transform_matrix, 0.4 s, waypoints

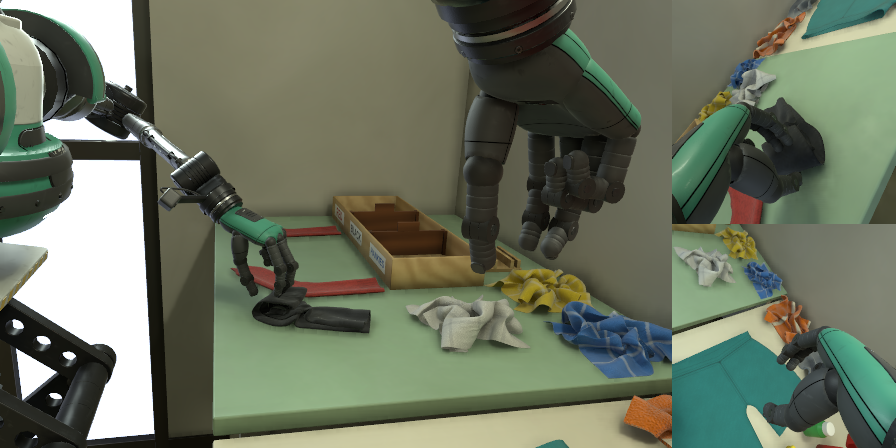R 503 -380 278, -1 1 -100, 89 45 0, 49, tips 15 15 125, 23 79 126, 6 79 126, -10 40 66, -22 39 59. L 390 136 44, 17 -12 -98, -82 54 -21, 33, tips 15 -23 125, 23 -71 125, 6 -71 125, -10 -40 66, -21 -39 59. Base. Camera 312 -685 377, 22 94 -26, 98 -21 4
right matrix: -0.447 0.894 -0.006 0.503 0.894 0.447 0.006 -0.380 0.008 -0.002 -1.000 0.278; gripper: 0.049; thumb: 0.015 0.015 0.125; index: 0.023 0.079 0.126; middle: 0.006 0.079 0.126; ring: -0.010 0.040 0.066; little: -0.022 0.039 0.059
left matrix: -0.553 -0.817 0.166 0.390 -0.833 0.539 -0.122 0.136 0.010 -0.206 -0.979 0.044; gripper: 0.033; thumb: 0.015 -0.023 0.125; index: 0.023 -0.071 0.125; middle: 0.006 -0.071 0.125; ring: -0.010 -0.040 0.066; little: -0.021 -0.039 0.059
base: 0.000 0.000 0.000

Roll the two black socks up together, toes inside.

right middle: 0.006 0.079 0.125; little: -0.021 0.038 0.059
left matrix: -0.553 -0.817 0.163 0.389 -0.833 0.541 -0.114 0.136 0.005 -0.198 -0.980 0.023; gripper: 0.034; thumb: 0.015 -0.023 0.124; index: 0.024 -0.071 0.125; little: -0.021 -0.040 0.058
